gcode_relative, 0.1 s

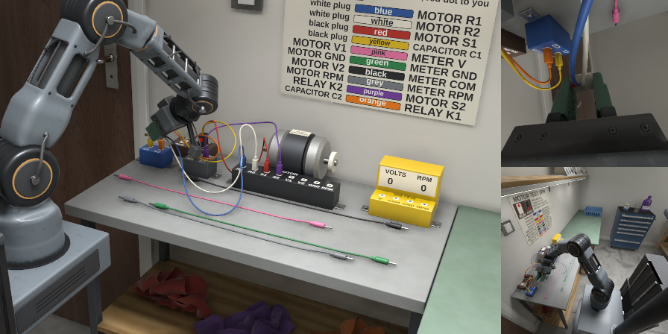R 508 -17 927, 15 74 -65, -98 19 0, 25. Base. Camera -733 -807 1492, 84 36 -41, 41 -91 3

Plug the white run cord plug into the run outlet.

G91 G1 X11.6 Y3.8 Z23.9 A-5.4 B0.8 C0.9 S0.0
